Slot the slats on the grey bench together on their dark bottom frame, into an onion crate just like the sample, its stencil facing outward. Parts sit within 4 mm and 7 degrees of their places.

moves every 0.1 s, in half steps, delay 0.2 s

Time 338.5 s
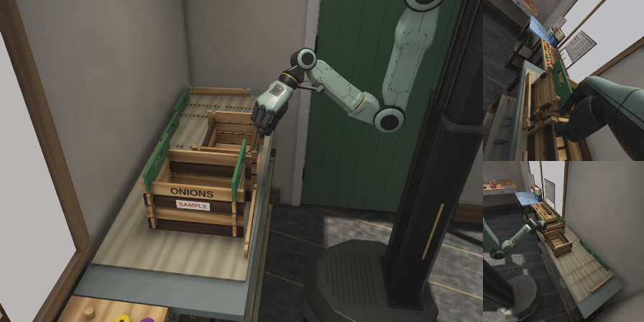C536 R517682539473596494440478423006t519538649i521574650m508552590r487548579e620676557

hold
hold
R509506482502508499500
R511516463502518496500
R515522451504522495500
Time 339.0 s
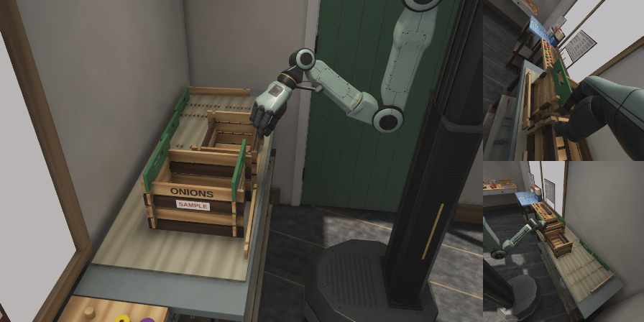C536 R518683537474597495436480426006t519538649i521574650m508552590r487548579e621676557

R517524444505526497500
R517528440503528498500
R514532442502528499500
R507534444503528501500
R503536444504528502500
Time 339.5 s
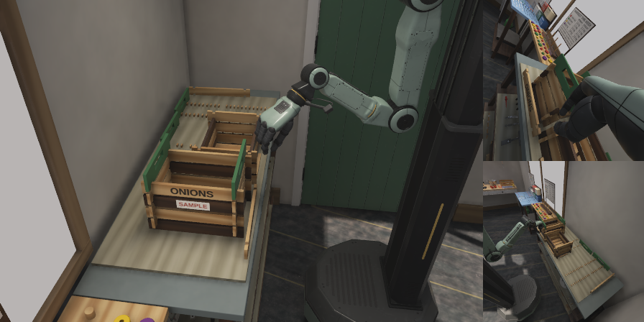C536 R522690523478597504420484442006t519538649i521574650m508552590r487548579e631675559

R497540443502530506500
R491544445502532511500
R487548446504532512500
R480548446503534515500
R474548448501536516500
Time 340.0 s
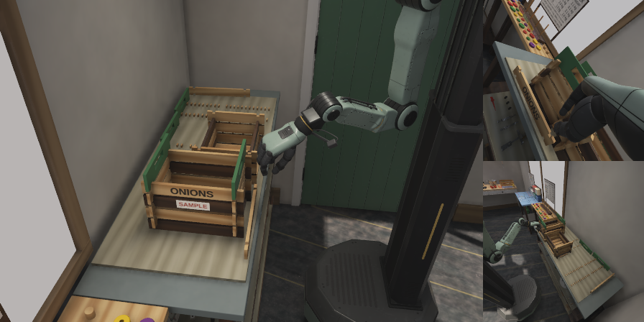C536 R520701509475596515408481467006t519538649i521574650m508552590r487548579e629675561

R469548451501538516500
R465546453503538515500
R468542457502538513500
R471536464500534510500
R473528472498528508500
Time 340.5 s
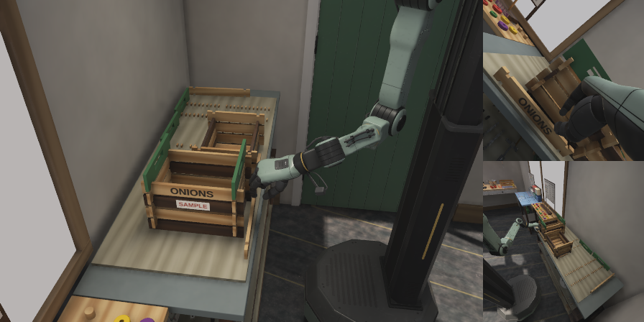C536 R512714496469591528405467501006t519538649i521574650m508552590r487548579e616675548

R481520479500520507500
R489512488501512504500
R495504493501506502500
hold
R500500500
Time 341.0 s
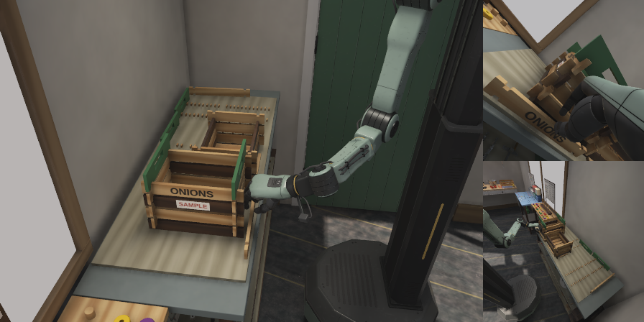C536 R507719491469589533409462517006t519538649i521574650m508552590r487548579e608673538

hold
hold
R501510502
R501522502
R500526500
R500524500
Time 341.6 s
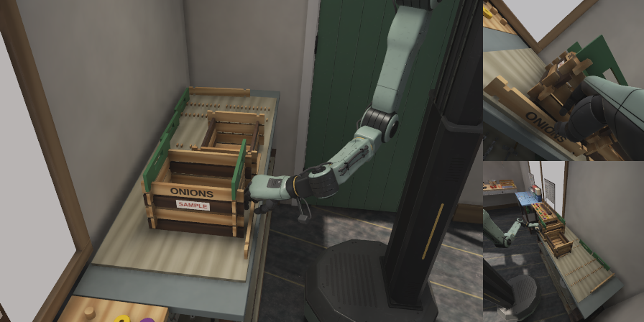C536 R507722491469589533409462517006t519538649i521574650m508552590r487548579e608673538

R500520500
R500516500
hold
hold
hold
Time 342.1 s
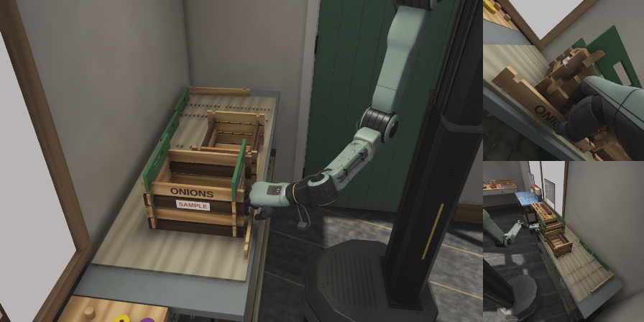C536 R507726491469589533409462517006t519538649i521574650m508552590r487548579e607673537

Rt500503500i500497500
Rt500505500i500496500
Rt500505500i500496500
Rt500505500i501496500
Rt500502500i500499500
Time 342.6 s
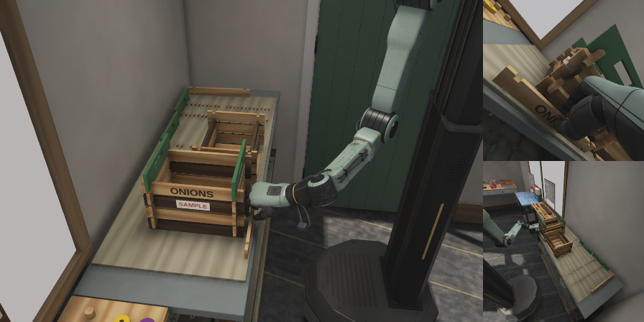C536 R507726491469589533409462517000t520542649i521571650m508552590r487548579e607673537

Rt501505498i501495498m500500499r500501500
Rt501511496i502488496m500500496r500501497
Rt501516494i502484494r500500496
Ri502486495m500500496r500500496
Rm500500496r500500497
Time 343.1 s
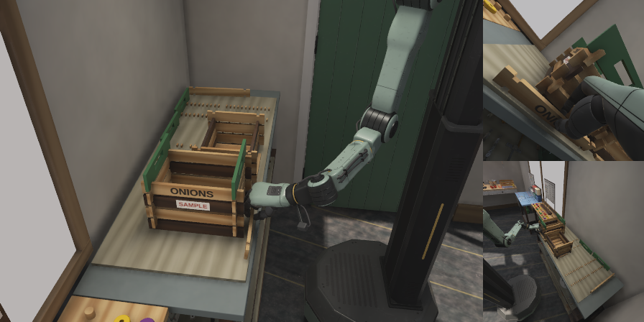C536 R507726491469589533409462517000t520544648i522568649m508553586r487549577e607673537

Rt502515495m500500496r500500497
Rm500500496r500500497
Rm500500496r500501497
Rr500497499
Rr500497499
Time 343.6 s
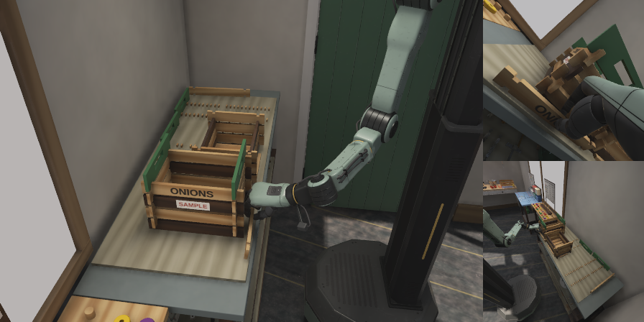C536 R507726491469589533409462517000t520545648i522568649m508553580r487549571e607673537

hold
Rr500499500
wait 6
R511488498
R522474500
R524466510500502500500
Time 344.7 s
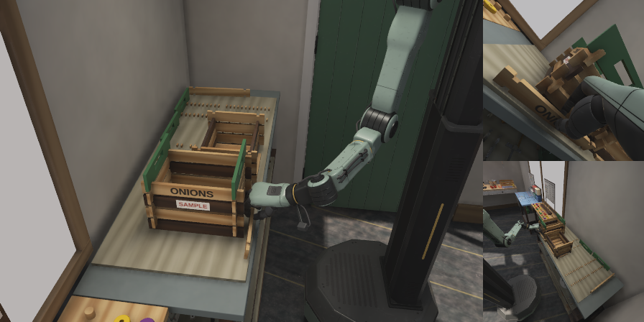C536 R508726491469589533409462517000t520545648i522568649m508553579r487545571e608673537

R523464523500506500500
R524462539500510500500
R525456553500510500500
R525448568499506498500
R525442578501502497500
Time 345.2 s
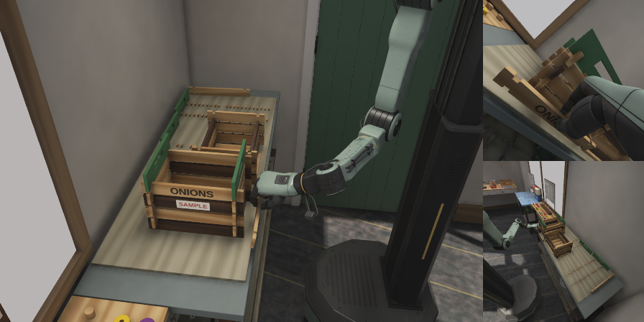C536 R514716497471589534410462521000t520545648i522568649m508553579r487545571e613675544

R524438583501496497500
R522434585501494497500
R521432580501498497500
R522432577503502498500
R521434580503506498500
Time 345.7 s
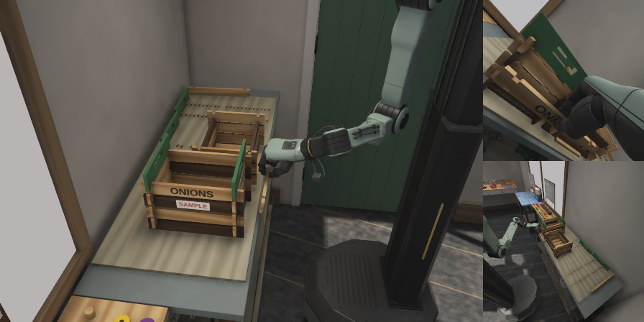C536 R521699519473591532409465520000t520545648i522568649m508553579r487545571e625676559

R518438582501510497500
R510444588501512497500
R500452592501510497500
R490466592502508496500
R481478586501504494500
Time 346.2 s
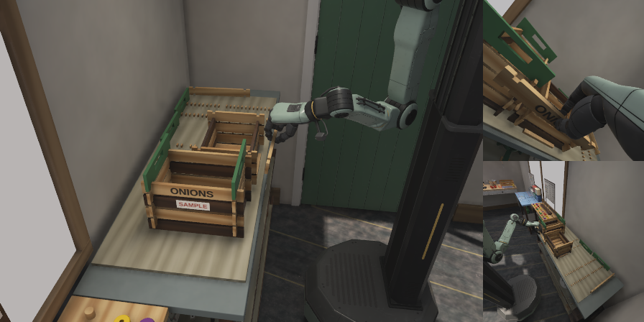C536 R525682542477591534409468526000t520545648i522568649m508553579r487545571e632675563

R471490571501500494500
R461500556502496496500
R454510539501492497500
R449514525501488497500
R456514513501490497500
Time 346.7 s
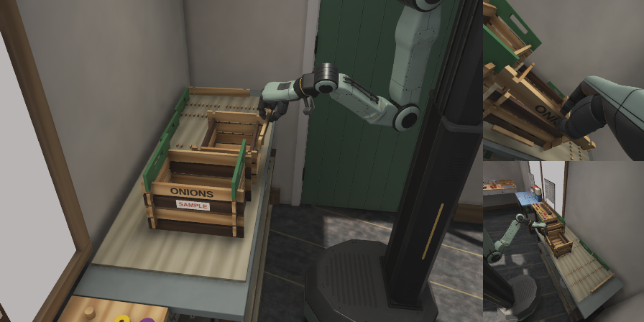C536 R519679562482593534407473526000t520545648i522568649m508553579r487545571e629676558

R468510507500494500500
R484506501500496500500
R494502499
hold
hold
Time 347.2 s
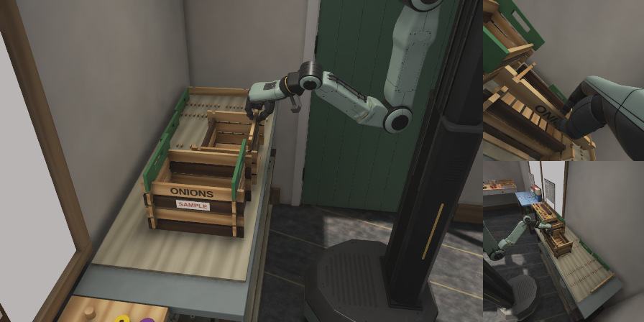C536 R510682565482593532405475520000t520545648i522568649m508553579r487545571e625676557

hold
R500504500501500497500
R500508500498502494500
R500510500499502491500
R500512500500500493500
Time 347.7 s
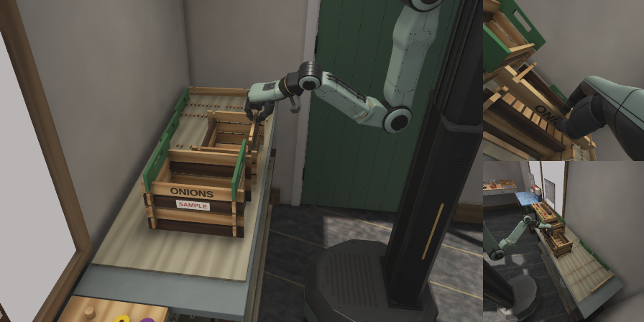C536 R510682565484593532405477520000t520545648i522568649m508553579r487545571e624676557

R500512500
R500510500
R500510500
R500510500
R500512500
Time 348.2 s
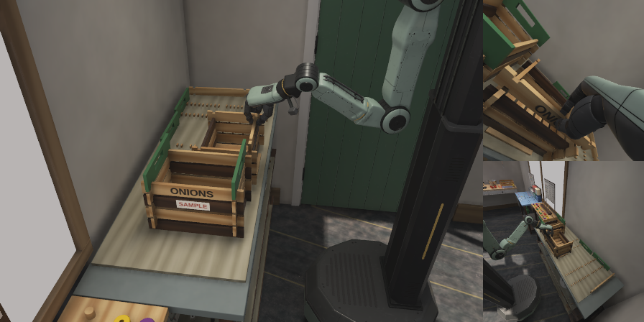C536 R510686565487594532404480520000t520545648i522568649m508553579r487545571e623676557

R500512500
R501510502
R500510500
R500510500
R500510500
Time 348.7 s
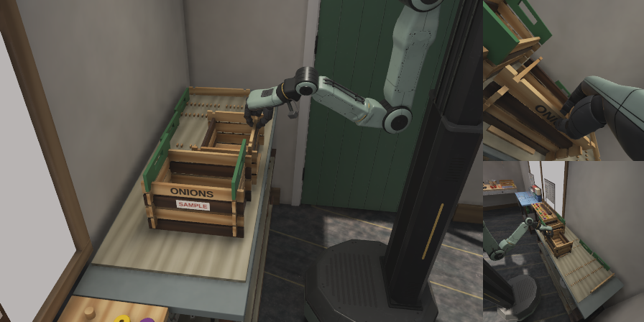C536 R510689565487594532404480520000t520545648i522568649m508553579r487545571e625676557

R500510500
R500500500
hold
hold
hold
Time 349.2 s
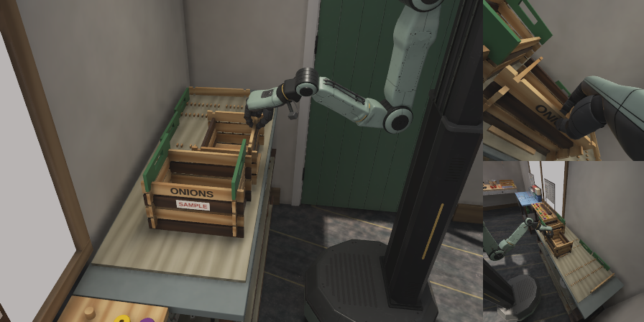C536 R510689565487594532404480520000t519545648i522569650m508553579r487545571e625676557

hold
hold
R500498500
R498494501499502503500
R498492501
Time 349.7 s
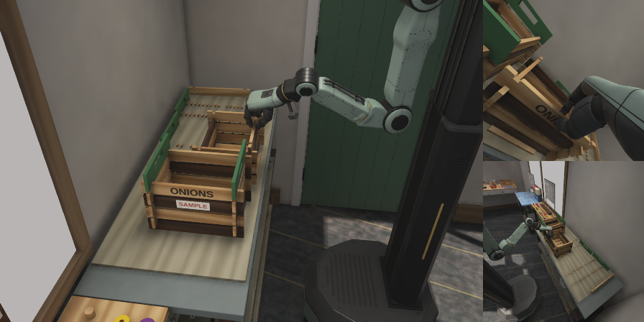C536 R510689565487594532404480520000t519545648i522569650m508553579r487545571e625676557

R500496500
R500502500
R500508500
R500510500
R500510500
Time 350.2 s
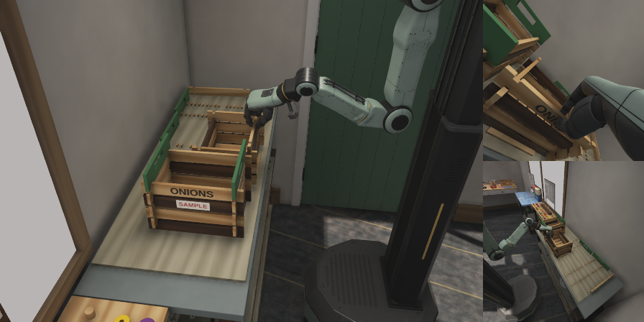C536 R510689565486594532405479521000t519545648i522569650m508553579r487545571e625676557

R500510500
R500508500
hold
hold
R500502500t501509497i501491497
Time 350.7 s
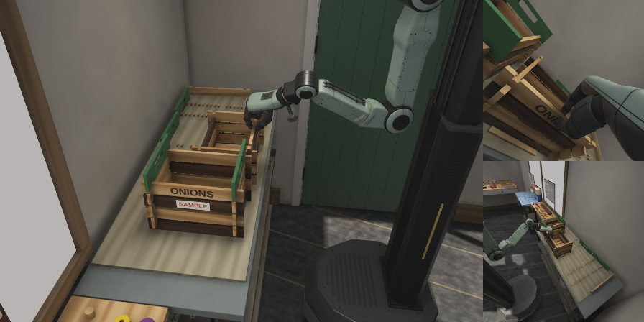C536 R510691565486594532405479521000t519545648i522569650m508553579r487545571e626676557

R500504500t500502499i500498499
Rt500499500i500501500
hold
Rt500499500
Ri500501500
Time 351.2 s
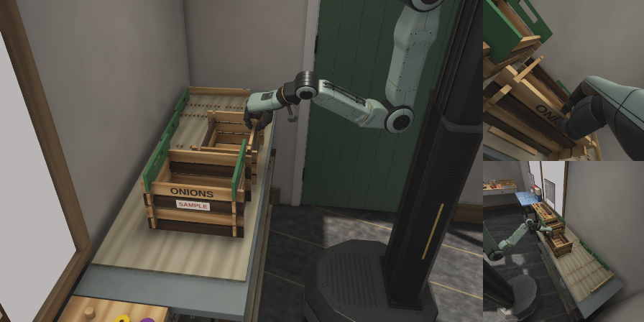C536 R510691565486594532405479521000t519544648i521571650m508553579r487545571e626676557

Rt501497500i500502500
Ri500503500
Ri499502500
Rt500498500m500499504r500501504
Rt500498500m500500506r500501505
Rr500502505
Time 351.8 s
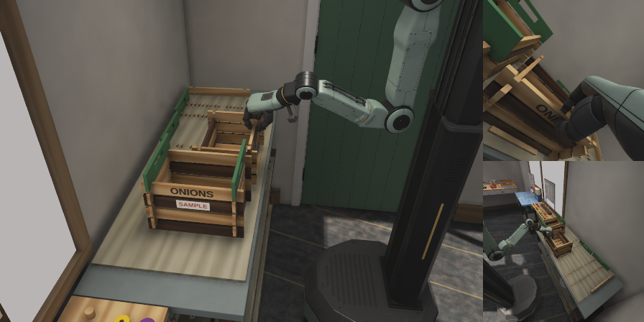C536 R510691565486594532405479521003t520541648i521573650m508553579r487545571e626676557

R500498500m500501504r500502505
R500496500i500501500
Rt500499501m500500503
Rm500500503
hold
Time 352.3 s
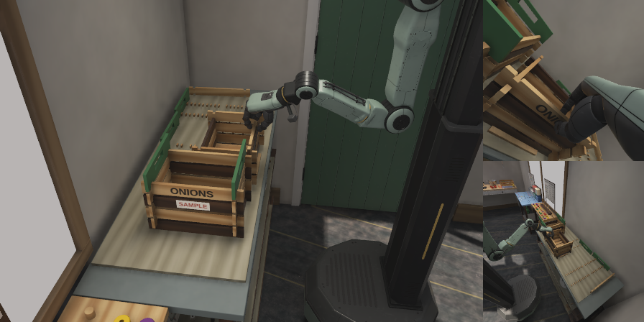C536 R510691565486594532405479521006t520539648i521574650m508553586r487548579e626676557

Rm500500502
hold
R501494502i500499500
R501474502
R501452502
R499434506498502501500
R499426516499506503500
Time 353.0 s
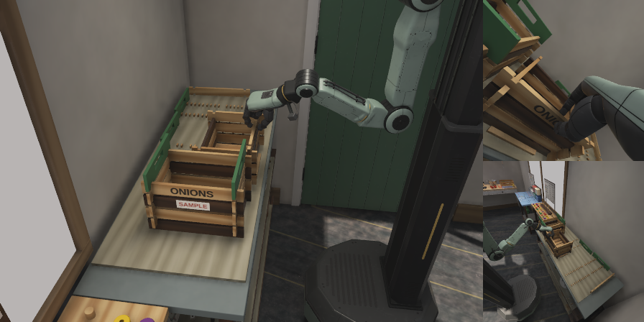C536 R510687565486594532405479521006t519538649i521574650m508553590r487548579e624676557

R498436533498510504500
R498456553493512505500
R499478576491518508500
R500500595491526511500
R499520608489532512500
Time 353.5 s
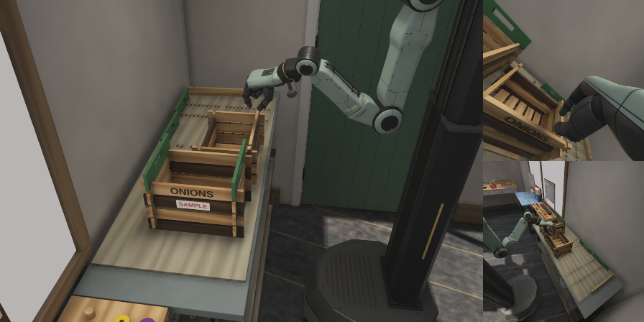C536 R510671574485594529408476530006t519538649i521574650m508553590r487548579e616676557

R499534615487536514500
R500544619487536516500
R500546616487536516500
R500546616487536516500
R499546618487536516500
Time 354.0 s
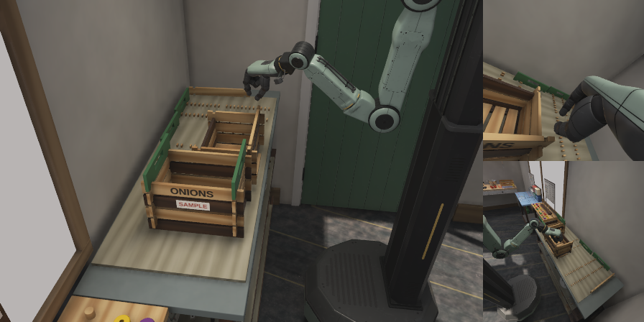C536 R509679605481596522425471560006t519538649i521574650m508553590r487548579e617676559

R499546618489536515500
R499544618489538515500
R500546616487538516500
R500546616487536516500
R500546616489536515500
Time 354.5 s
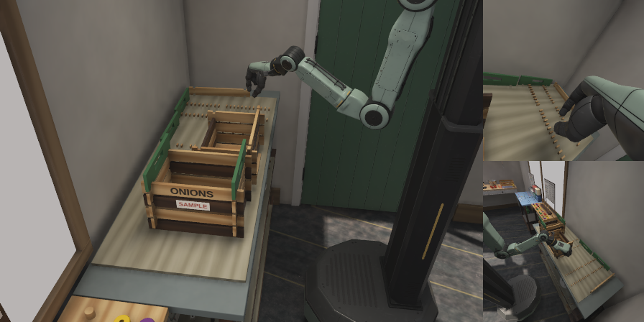C536 R508691637473595516454473585006t519538649i521574650m508553590r487548579e610675565

R500544616489538515500
R497546616489538515500
R497546616489536515500
R499546615487536516500
R500544612489536515500
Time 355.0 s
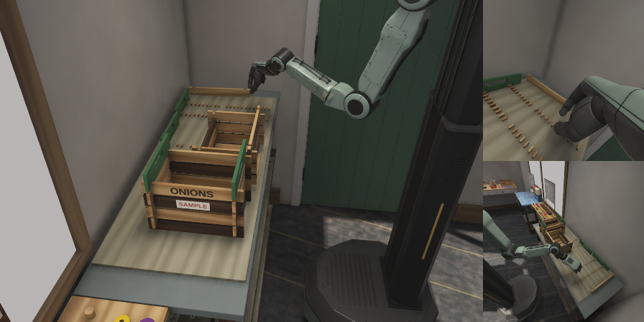C536 R508704669465593513489482598006t519538649i521574650m508553590r487548579e598670579

R500540602490532514500
R498536592491528511500
R499532583493520507500
R498528574496514505500
R498522557499508503500
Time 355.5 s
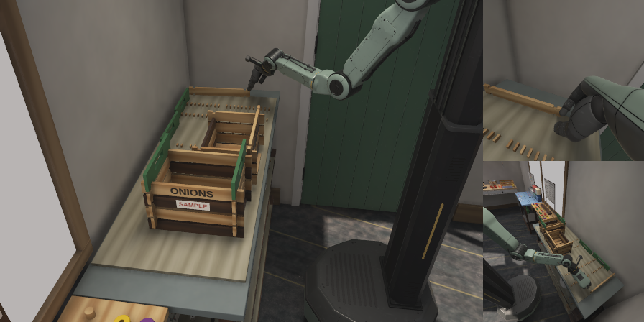C536 R507715698457589513519495598006t519538649i521574650m508553590r487548579e586660598

R498516540501504502500
R499508520
hold
R499500498
hold
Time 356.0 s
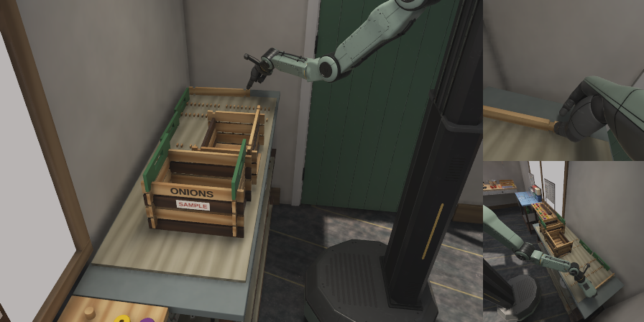C536 R507719710456589514524496597006t519538649i521574650m508553590r487548579e582653607

hold
B506500500
B517500500
B530500500
B541500500
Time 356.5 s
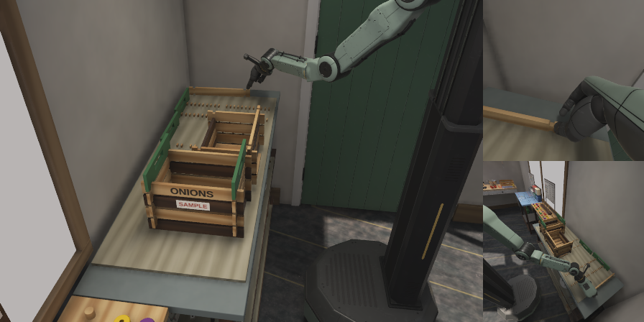C536 R506719710456588515524496597006t519538649i521574650m508553590r487548579e579653607

B548500500
B550500499
B547500499
B540500500
B530500500
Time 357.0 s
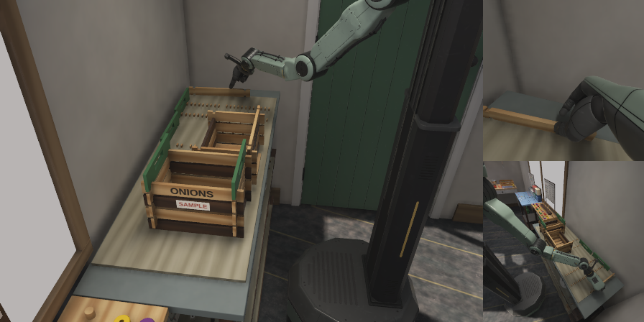C536 R481719713456589515524496597006t519538649i521574650m508553590r487548579e554653610

B517500500
hold
hold
hold
hold
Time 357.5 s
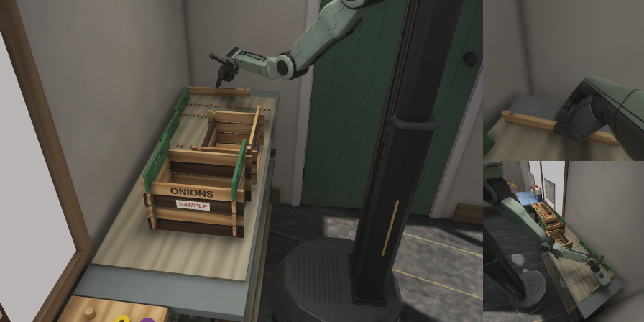C536 R470719714456589515524496597006t519538649i521574650m508553590r487548579e546653611

hold
R496514498
R498522497
R501524497502500499500
R500524500
